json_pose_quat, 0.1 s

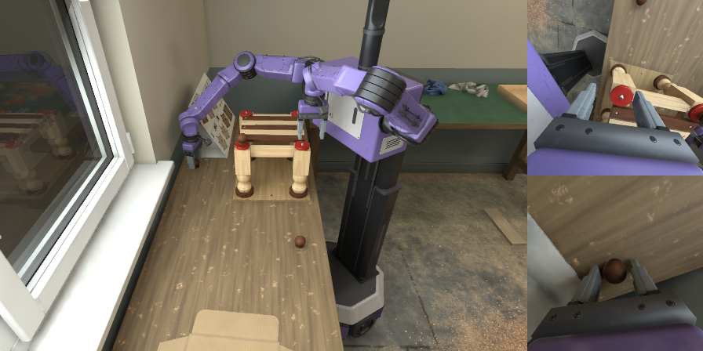R 538 -468 22, 0 0 -100, 71 70 0, 54. L 238 -27 301, 1 1 -100, 89 -46 0, 66. Base. Camera 893 802 897, -39 -70 -60, -87 49 0
{"right": {"position": [0.538, -0.468, 0.022], "rotation": [0.000, 0.387, 0.922, -0.001], "gripper": 0.054}, "left": {"position": [0.238, -0.027, 0.301], "rotation": [0.004, -0.855, -0.519, -0.006], "gripper": 0.066}, "base": [0.000, 0.000, 0.000]}

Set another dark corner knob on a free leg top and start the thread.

{"right": {"position": [0.538, -0.468, 0.021], "rotation": [-0.001, 0.387, 0.922, -0.002], "gripper": 0.023}, "base": [0.000, 0.000, 0.001]}
